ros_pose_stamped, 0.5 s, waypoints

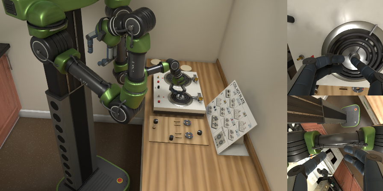R 299 -221 1597, -47 -1 -88, 88 0 -47, 40, tips 0 -29 145, 12 28 146, -12 28 146. L 327 540 964, -10 -2 -99, 93 35 -11, 18, tips 0 45 143, 12 10 127, -12 9 127. Base. Camera 830 -824 2049, -38 69 -62, 85 52 6
right_pose: {position: {x: 0.2990, y: -0.2214, z: 1.5966}, orientation: {x: -0.686, y: -0.687, z: 0.172, w: 0.168}}
right_gripper: {position: 0.0399}
right_thumb: {thumb_x: 0.0000, thumb_y: -0.0291, thumb_z: 0.1454}
right_index: {index_x: 0.0115, index_y: 0.0279, index_z: 0.1463}
right_middle: {middle_x: -0.0115, middle_y: 0.0279, middle_z: 0.1463}
left_pose: {position: {x: 0.3266, y: 0.5402, z: 0.9645}, orientation: {x: -0.567, y: -0.822, z: 0.040, w: 0.036}}
left_gripper: {position: 0.0182}
left_thumb: {thumb_x: 0.0000, thumb_y: 0.0448, thumb_z: 0.1428}
left_index: {index_x: 0.0115, index_y: 0.0096, index_z: 0.1270}
left_middle: {middle_x: -0.0115, middle_y: 0.0095, middle_z: 0.1270}
base: {forward: 0.0000, left: 0.0000, turn_left: 0.000}

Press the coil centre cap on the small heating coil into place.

right_pose: {position: {x: 0.3029, y: -0.2163, z: 1.5971}, orientation: {x: -0.686, y: -0.687, z: 0.173, w: 0.167}}
right_gripper: {position: 0.0402}
right_thumb: {thumb_x: 0.0000, thumb_y: -0.0287, thumb_z: 0.1455}
right_index: {index_x: 0.0115, index_y: 0.0282, index_z: 0.1464}
right_middle: {middle_x: -0.0115, middle_y: 0.0282, middle_z: 0.1464}
left_pose: {position: {x: 0.3216, y: 0.5355, z: 0.9388}, orientation: {x: -0.566, y: -0.820, z: 0.070, w: 0.051}}
left_gripper: {position: 0.0101}
left_thumb: {thumb_x: 0.0000, thumb_y: 0.0411, thumb_z: 0.1435}
left_index: {index_x: 0.0115, index_y: 0.0143, index_z: 0.1243}
left_middle: {middle_x: -0.0115, middle_y: 0.0142, middle_z: 0.1243}
base: {forward: -0.0001, left: 0.0002, turn_left: 0.000}
